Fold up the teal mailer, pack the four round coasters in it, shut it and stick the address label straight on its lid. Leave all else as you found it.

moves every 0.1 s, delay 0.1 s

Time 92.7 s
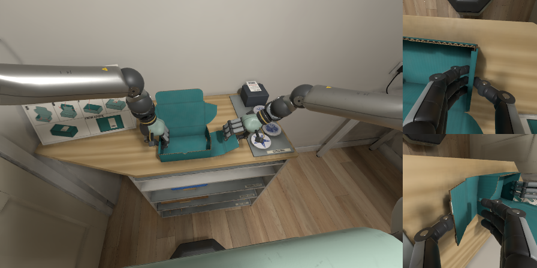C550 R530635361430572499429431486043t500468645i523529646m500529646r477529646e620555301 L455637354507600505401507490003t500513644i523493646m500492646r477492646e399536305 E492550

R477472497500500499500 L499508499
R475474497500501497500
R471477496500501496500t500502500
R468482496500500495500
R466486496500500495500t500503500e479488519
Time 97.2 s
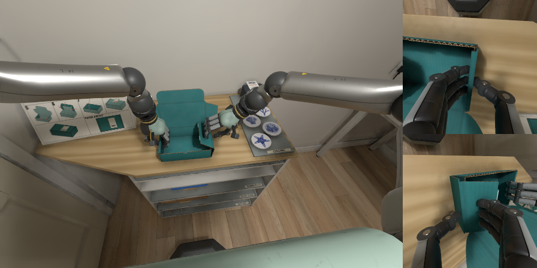C550 R510630360442582502419443488034t500474645i523525646m500525647r477525646e610551312 L456637355507600505401507490003t500513644i523493646m500492646r477492646e401535305 E492550

R488508498501501484500e468488520
R493507495501501485500e470489516
R496504493502502486500
R496506493502501487500
R496508495501501487500
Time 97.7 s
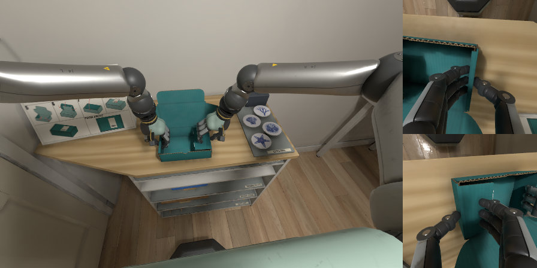C550 R506634358467594506406468489035t500473645i523526647m500525647r477525646e594543321 L456637355507600505401507490003t500513644i523493646m500492646r477492646e401535305 E492550

R497510498501501486500
R497512499501501486500
R497514499501501487500
R498514499501501488500t500501500
R499510499501501492500i500499499
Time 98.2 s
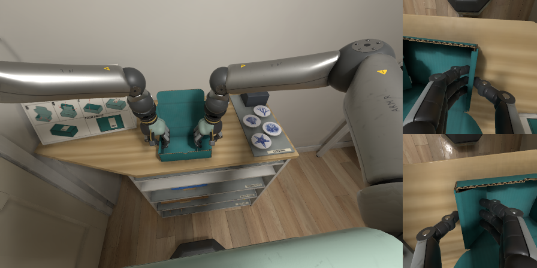C550 R505639358491599508401492490035t500472645i523526647m500525647r477525646e577541327 L456637355507600505401507490003t500513644i523493646m500492646r477492646e401535305 E492550

Rt500502500i500498499
hold
hold
R501505502499500499500t500501500i500500501r500499500 Lt500482492i500511496m500510496r500510496
R502509504497500498500r500496500 Lt500494498i500504499m500503499r500504499
